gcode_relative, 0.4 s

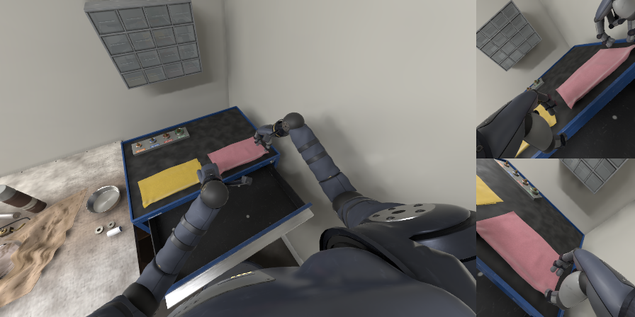R 563 -307 1019, 0 0 -100, 96 30 0, 33, tips 15 23 125, 24 71 126, 6 71 125, -10 40 66, -22 39 60. L 467 -53 1012, 23 -1 -97, -97 3 -23, 42, tips 15 -18 125, 23 -75 125, 6 -76 125, -10 -40 66, -21 -39 59. Base. Head -20 52. Camera 121 -26 1577, 58 -21 -79, -34 -94 0

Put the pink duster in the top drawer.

T1 G91 G1 X0.0 Y0.0 Z0.0 A0.0 B0.0 C0.0 S33.5
T2 G91 G1 X56.3 Y-49.4 Z5.5 A0.5 B11.0 C0.7 S42.5
